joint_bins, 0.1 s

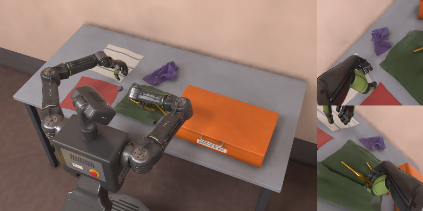R joints 95 14 -104 97 55 -77 95, 518 14 51, 0 1 -100, 100 -6 0, 11, tips 16 32 125, 22 58 126, 4 57 125, -12 55 122, -28 54 110. L joints 94 42 -98 75 85 -49 21, 641 217 90, -1 -5 -100, -95 30 -1, 36, tips 14 -21 124, 21 -72 126, 4 -73 125, -12 -74 121, -27 -75 110. Torso joints 333. Base. Camera -691 -660 1562, 61 29 -74, 41 -91 -2

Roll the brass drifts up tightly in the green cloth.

128 127 129 133 127 126 130 0 128 128 128 128 128 128 128 128 128 128 128 128 128 128 128 128 128 128 128 128 128 128 98 128 128 128 128 128 128 128 128 128 128 128 128 128 128 128 128 128 128 128
